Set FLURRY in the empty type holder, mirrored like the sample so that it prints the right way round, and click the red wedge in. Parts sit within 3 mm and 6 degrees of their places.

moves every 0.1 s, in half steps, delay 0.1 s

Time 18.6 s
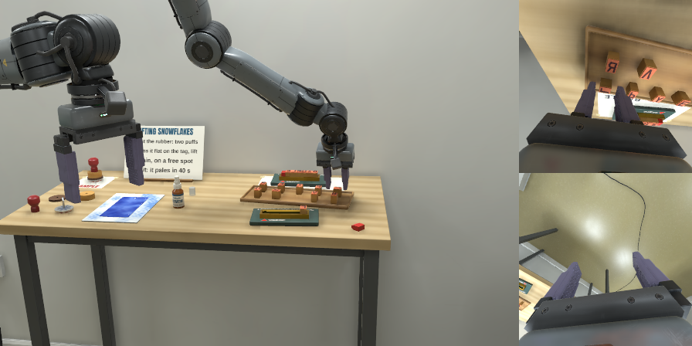C516 R441562444501600500429501430094e366520494 L550618611511593535404500529036e469518594

hold
hold
hold
hold
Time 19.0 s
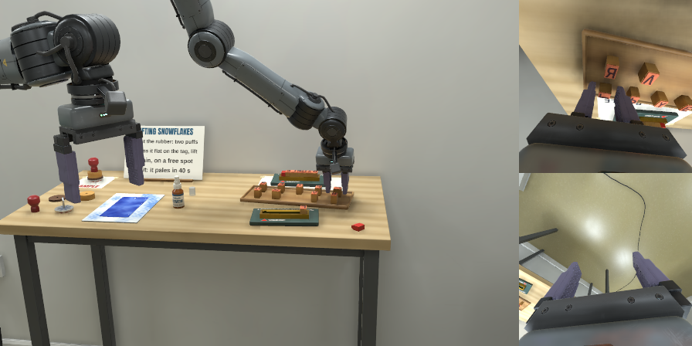C516 R441562444501600500429501430094e366520494 L550620611511593535405500530036e470517594

L500500500500500500464
hold
hold
hold
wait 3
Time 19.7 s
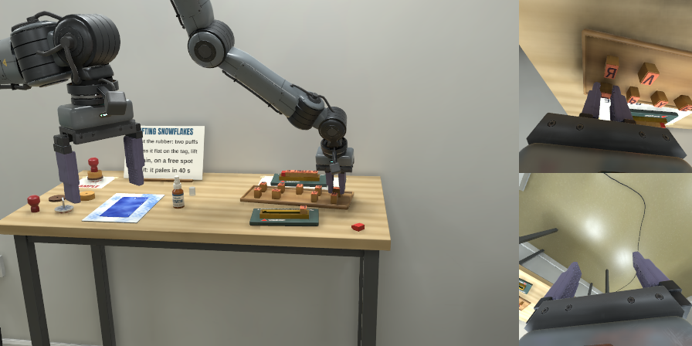C516 R441562444501600500429501430094e366520494 L551620611511593535405500530021e470517594

hold
L500488498
L500466498
L492450490498510502500
L475440473494528504500
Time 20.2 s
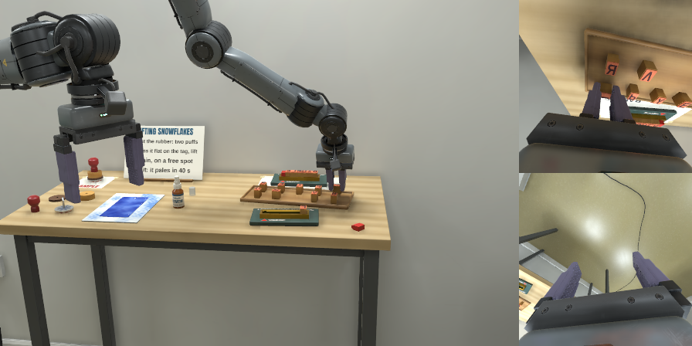C516 R441562444501600500429501430094e366520494 L551616611511593535405500530021e467518595

L456452452494548506500e415504537
L439478432492568506500e415500537
L431496421492582506500
L429502417494586502500
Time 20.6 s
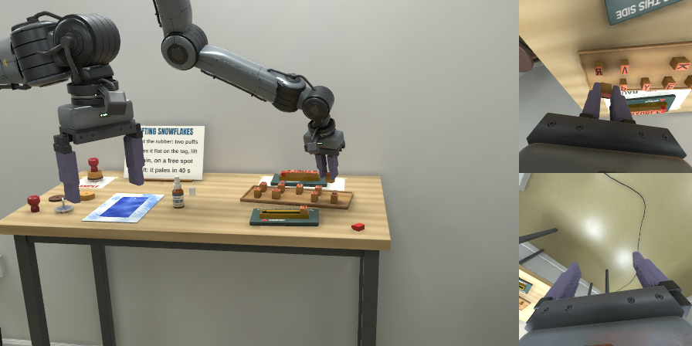C516 R441562444501600500429501430094e366520494 L540606598520595523426499567021e446518605

L431500417496586498500
L431500415498584494500
L435504423500576492500
L443508434502564492500
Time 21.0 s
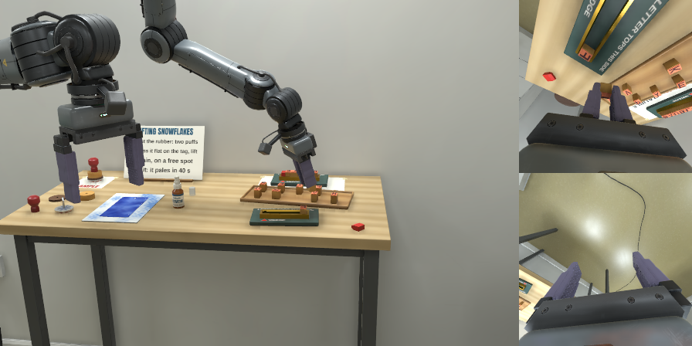C516 R441562444501600500429501430094e366520494 L525606580531595506480501598021e437513617

L460514454502546494500
L477518475500526496500
L490516490500512498500
L498510498
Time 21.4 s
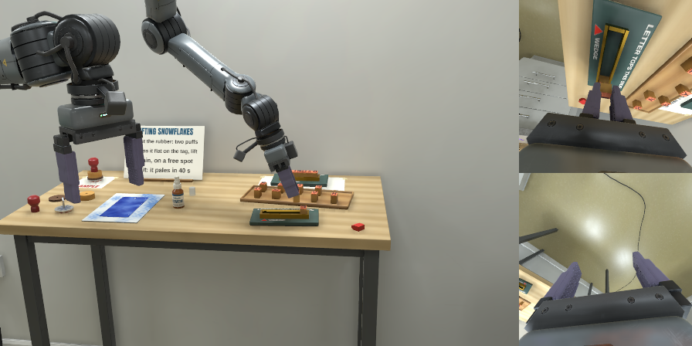C516 R441562444501600500429501430094e366520494 L518609572536593497509500600021e437510621

hold
hold
L500500500
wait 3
L500516500
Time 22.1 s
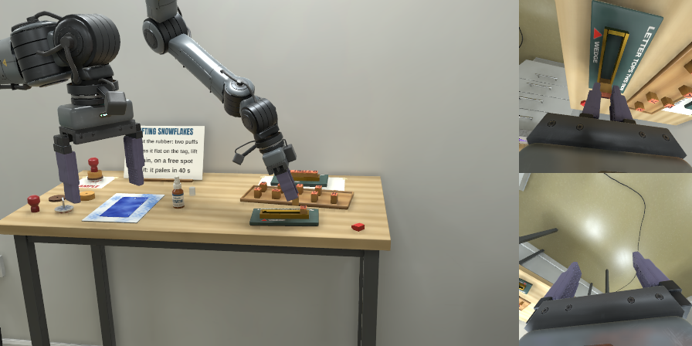C516 R441562444501600500429501430094e366520494 L518610571536593497511500599021e438510621

L500530500
L500532498
L502526500
L504518500
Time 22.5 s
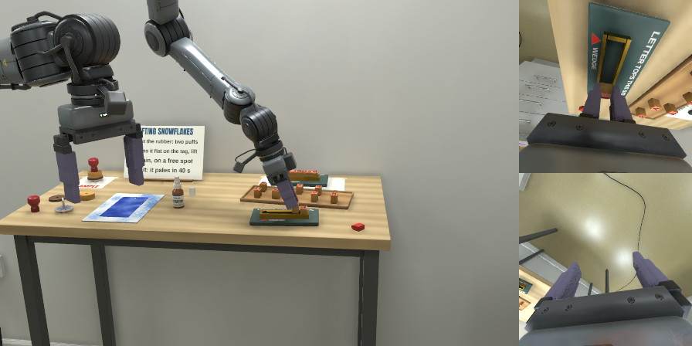C516 R441562444501600500429501430094e366520494 L518616571536593497511500599021e439512619

L506510500
L504506500
hold
hold
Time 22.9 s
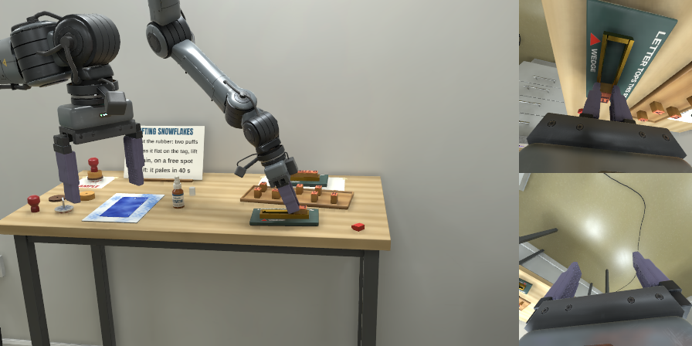C516 R441562444501600500429501430094e366520494 L519618571536593497511500599021e441513617

L502500500500500500515
hold
hold
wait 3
L498496500
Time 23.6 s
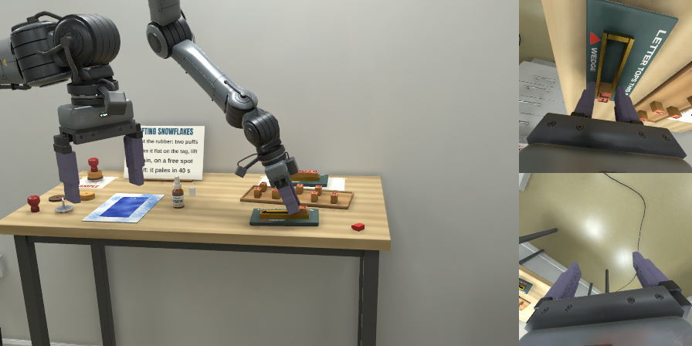C516 R441562444501600500429501430094e366520494 L519618571536593497511500599036e441513617

L498476500
L496458504e489484526
L485454529500502500500
L470460557500506502500
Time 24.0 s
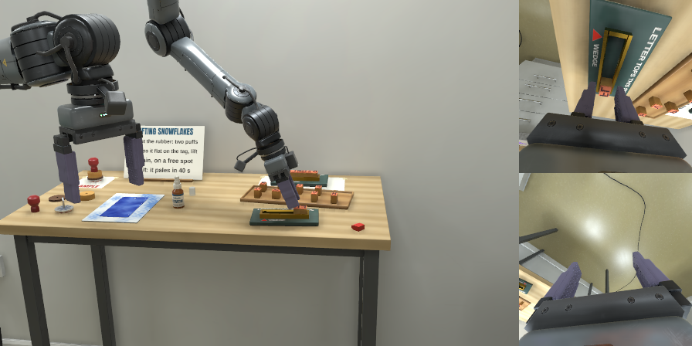C516 R441562444501600500429501430094e366520494 L518613571536593497510500599036e440511620

L455480580500510504500
L451498588500512504500
L450506590500510504500
L450508592500510502500
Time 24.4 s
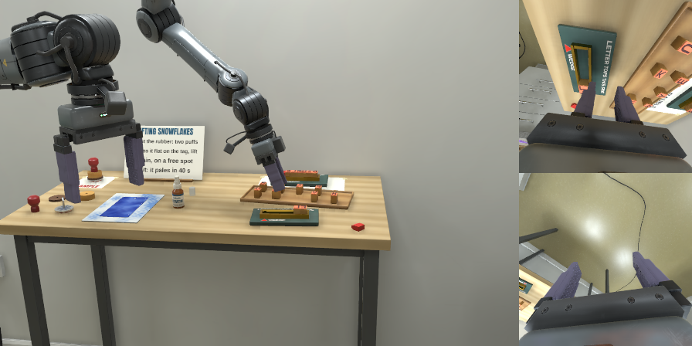C516 R441562444501600500429501430094e366520494 L508608590533594494518500598036e430499633

L452510592500512502500e484452541
L453510588500512504500
L461512574500508502500
L466518557500506502500
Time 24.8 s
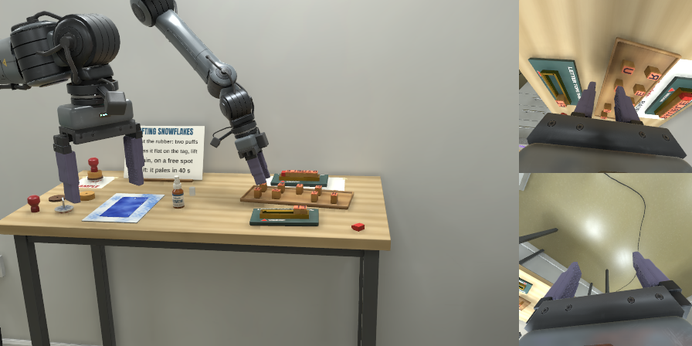C516 R441562444501600500429501430094e366520494 L499610607531595492526500597036e427492640

L479520535
L495520514502502500500
L498514502
L498506500
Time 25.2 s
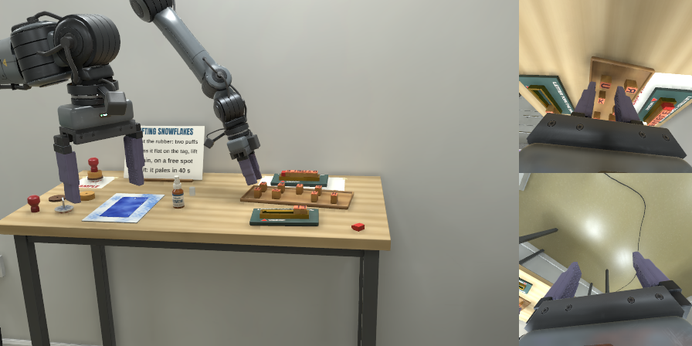C516 R441562444501600500429501430094e366520494 L494615616530595491529500596036e427490640

L500502500
hold
hold
hold
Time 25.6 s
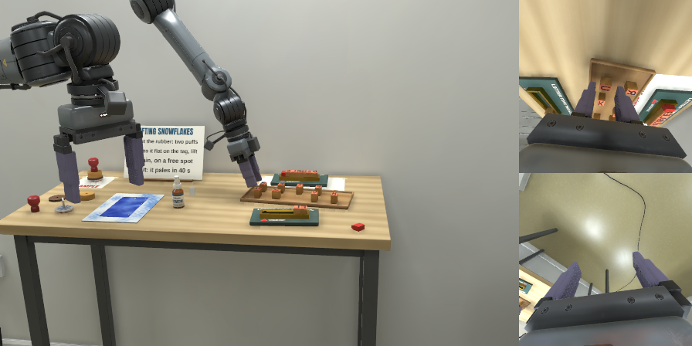C516 R441562444501600500429501430094e366520494 L494615616530595491529500596036e427491640

hold
L500512500
L500526500
L500526500
L500518500
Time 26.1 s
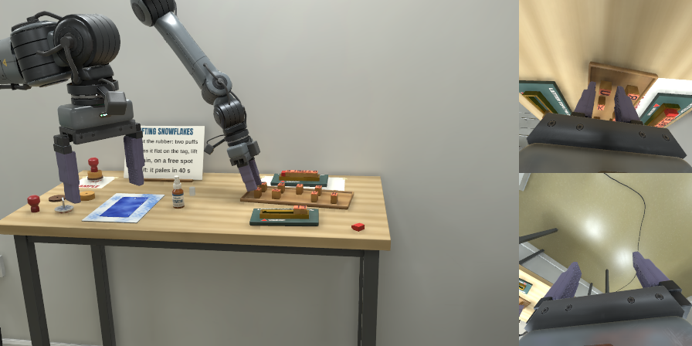C516 R441562444501600500429501430094e366520494 L494619616530595491529500596036e428493638

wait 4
L500500500500500500464
hold
hold
hold
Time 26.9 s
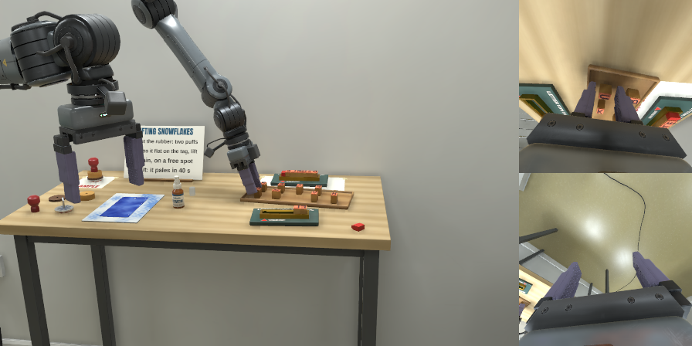C516 R441562444501600500429501430094e366520494 L494620616530595491529500596036e428494638

hold
hold
hold
hold
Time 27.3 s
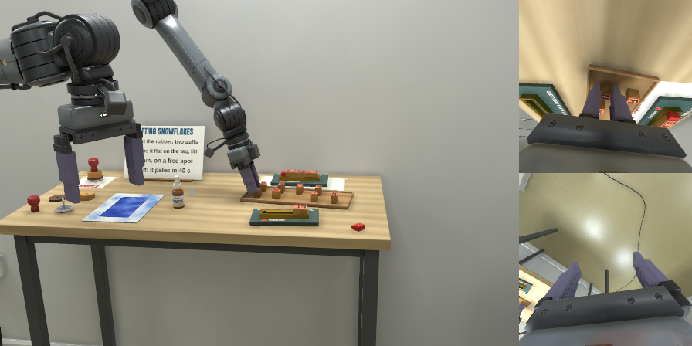C516 R441562444501600500429501430094e366520494 L494620616530595491529500596021e428494638

L500488500
L500468500
L506450490
L513438471500498500500
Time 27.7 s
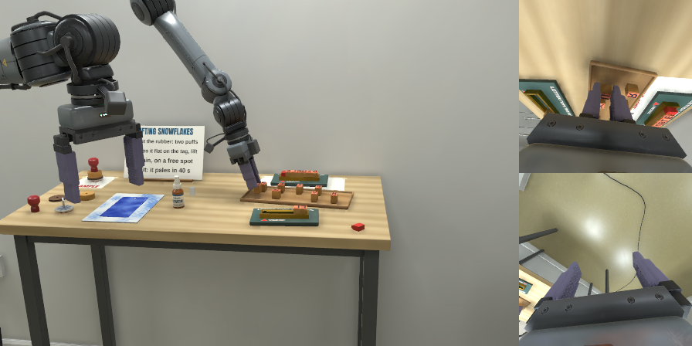C516 R441562444501600500429501430094e366520494 L494614615530595492529499596021e426490640

L524450445500494500500
L535476423498490500500
L540494406498488500500
L540498402500488500500e529548463
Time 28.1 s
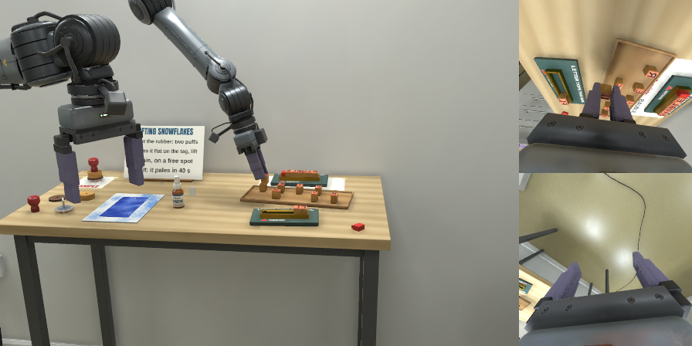C516 R441562444501600500429501430094e366520494 L500607602530595493523500597021e426491640

L540500404500488500500
L542500408500488500500
L537502416500490500500
L529506429500492500500
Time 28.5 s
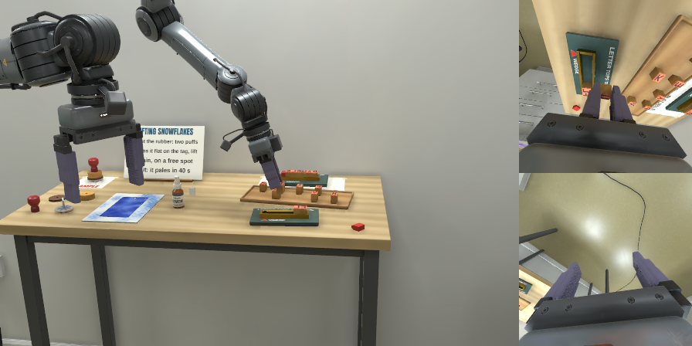C516 R441562444501600500429501430094e366520494 L510607579531595496513500599021e434505628

L520512451500494500500
L511518474500496500500
L504516492
L500508498
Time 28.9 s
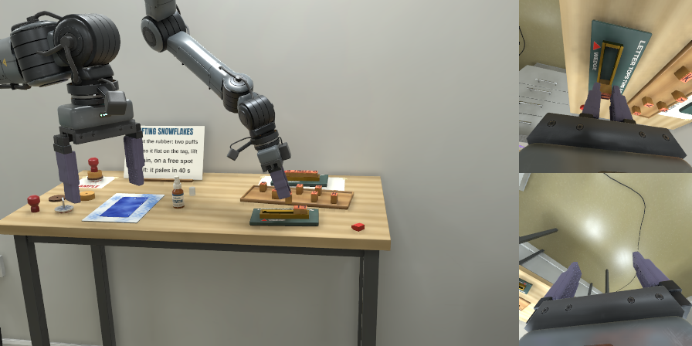C516 R441562444501600500429501430094e366520494 L513610572531595497510500599021e437509622

hold
hold
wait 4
L502516500
L502532500
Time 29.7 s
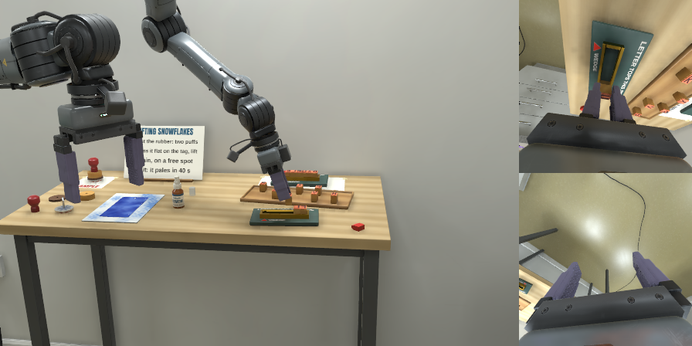C516 R441562444501600500429501430094e366520494 L513611572531595497510500599021e437509622

L502534500
L500528500
L504518500
L506510500
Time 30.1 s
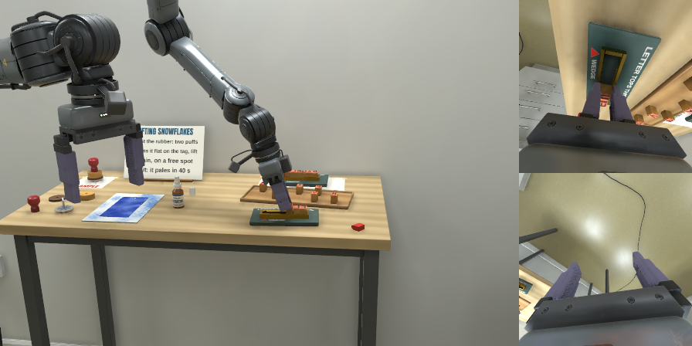C516 R441562444501600500429501430094e366520494 L514618572531595497510500599021e440511619

L504504500
L502502500
hold
hold
L500502500500500500515
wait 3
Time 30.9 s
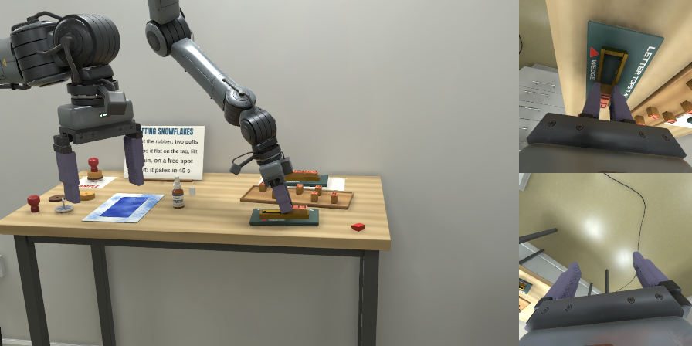C516 R441562444501600500429501430094e366520494 L514618572531595497510500599021e440512618

hold
hold
L500488500
L500468500
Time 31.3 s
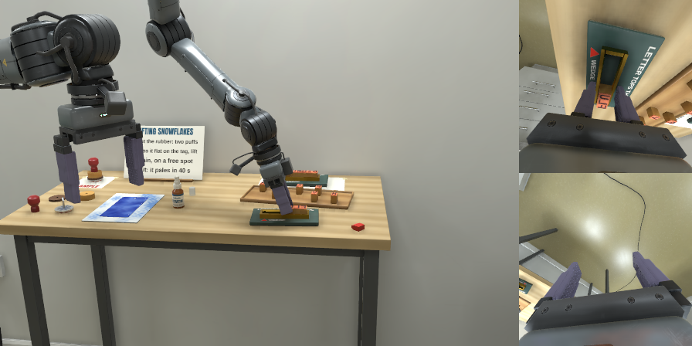C516 R441562444501600500429501430094e366520494 L514619572531595497510500599036e440512618

L510456510500502502500
L531454523502504508500
L554464540505508514500e538500504
L568488549505512516500
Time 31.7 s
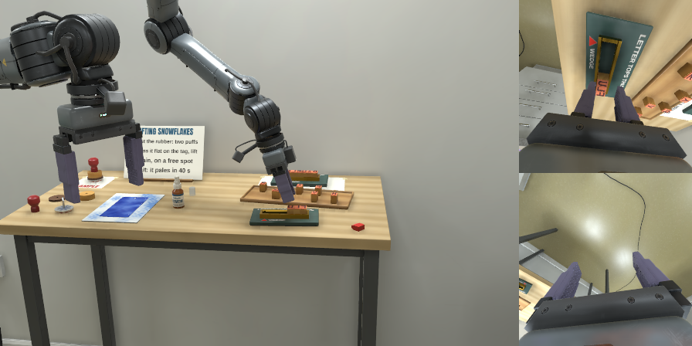C516 R440562444501600500429501430094e366520494 L517610574528596497512500599036e440510621

L574504557505512518500
L574510557505512520500
L574508557505512520500
L572508557503512520500
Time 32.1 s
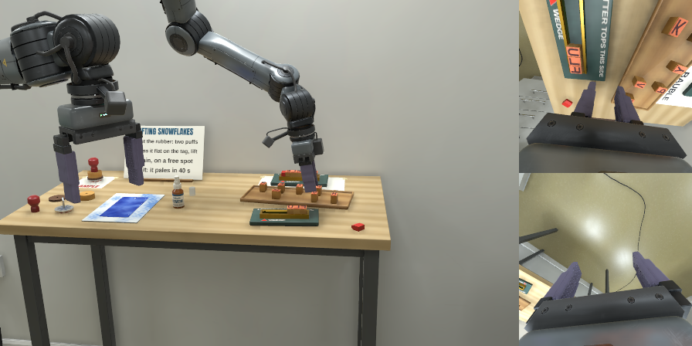C516 R441562444501600500429501430094e366520494 L535610588513599499522498597036e462511616

L564510549503510518500
L552516540503508514500
L533520527502506510500
L515520513
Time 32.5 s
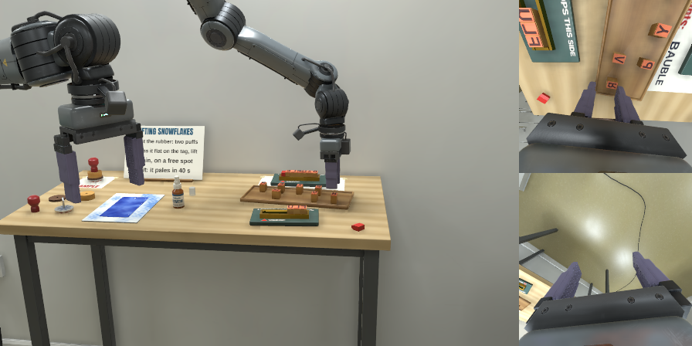C516 R441562444501600500429501430094e366520494 L548613598501600499530500596036e482506609

L504518506
hold
L500502502
hold
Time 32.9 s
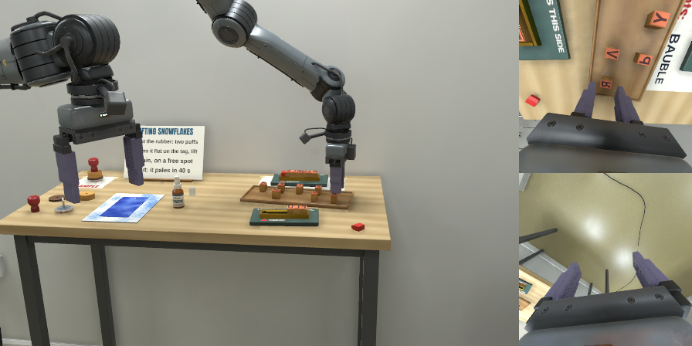C516 R441562444501600500429501430094e366520494 L549615599500600500530500595036e484506608

L498502500
hold
hold
hold
L500514500
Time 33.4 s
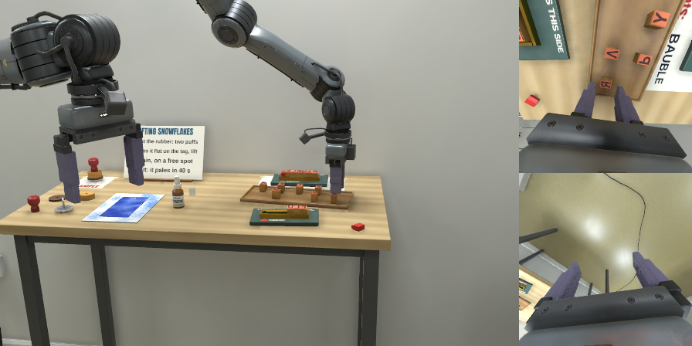C516 R441562444501600500429501430094e366520494 L549616599500600500530500595036e484506607

L500526498
L500524498
L502516500
L500508500
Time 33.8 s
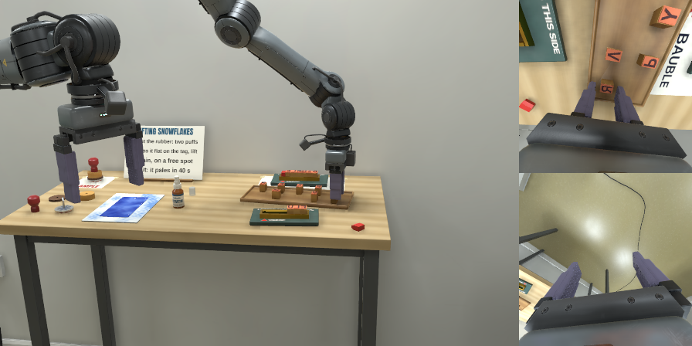C516 R441562444501600500429501430094e366520494 L549620599500600500530500595036e486506604

L500504500
hold
hold
hold
hold
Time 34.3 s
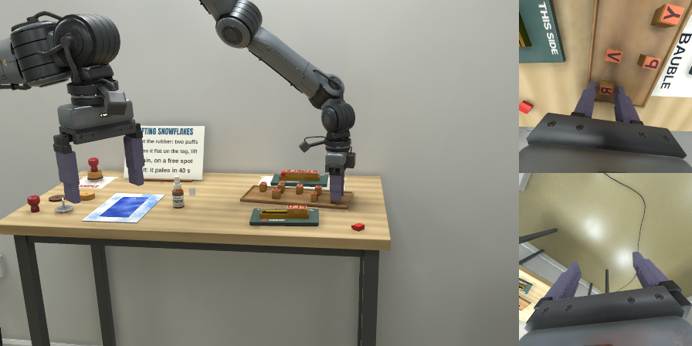C516 R441562444501600500429501430094e366520494 L549621599500600500530500595036e487506603

L500498500500502500464
hold
L500500500500500500500
hold
hold
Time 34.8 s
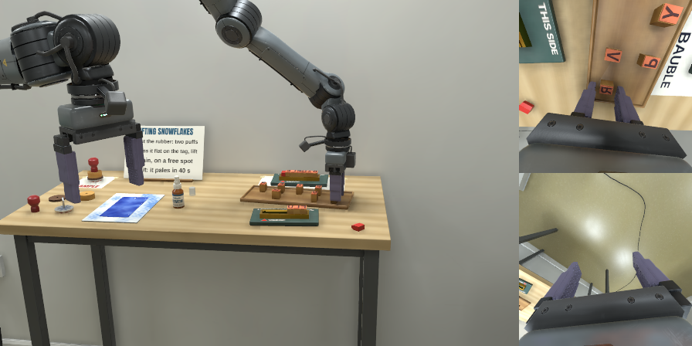C516 R441562444501600500429501430094e366520494 L549621599500600500531500595033e487506603

hold
hold
hold
L500488500
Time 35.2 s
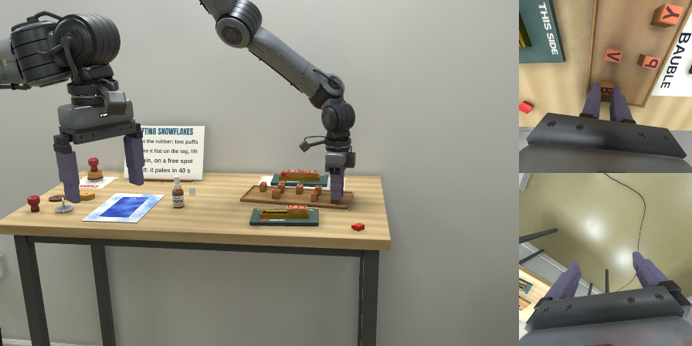C516 R441562444501600500429501430094e366520494 L549621599500600500531500595021e487506603

L502466500
L494448498500514500500
L482440489500538500500
L469452481500562502500
